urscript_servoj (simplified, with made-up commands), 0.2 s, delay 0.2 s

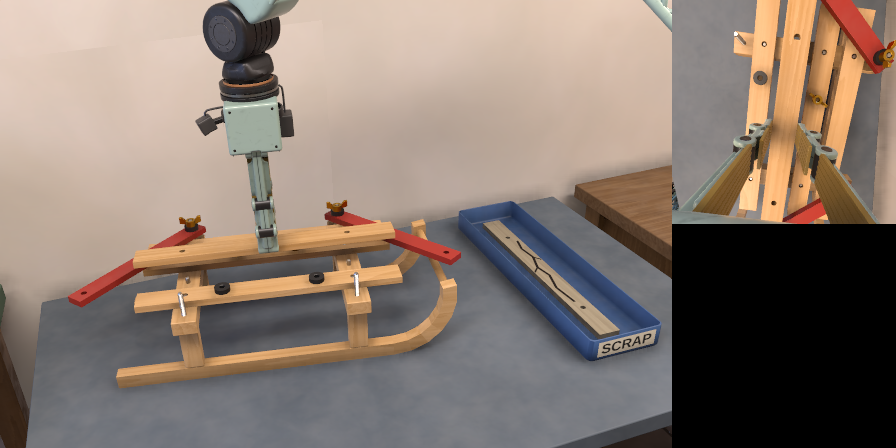R joints -20 42 96 1 44 -40, 795 276 217, -2 0 -100, 86 -51 -1, 39. Torso joints 146. Base. Camera -97 773 764, 72 -52 -47, -61 -79 -5
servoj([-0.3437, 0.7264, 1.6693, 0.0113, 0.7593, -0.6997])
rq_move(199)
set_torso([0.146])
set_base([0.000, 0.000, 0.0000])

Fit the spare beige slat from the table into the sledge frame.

servoj([-0.3460, 0.7450, 1.6946, 0.0075, 0.7016, -0.6947])
rq_move(255)
set_base([0.000, 0.000, -0.0003])
